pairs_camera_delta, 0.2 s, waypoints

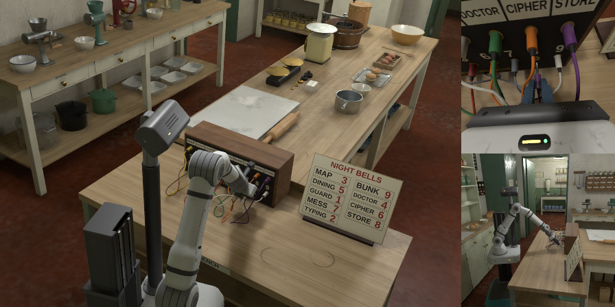R 78 172 1999, 30 38 88, 84 34 -43, 13. Base. Camera 1297, 6 -84 -54

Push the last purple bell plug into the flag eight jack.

position x=+1 y=-1 z=+2 rotation rx=+0.1 ry=+0.0 rz=-0.1 grip=-12 | base forward=+0 left=+0 turn_left=+0.0
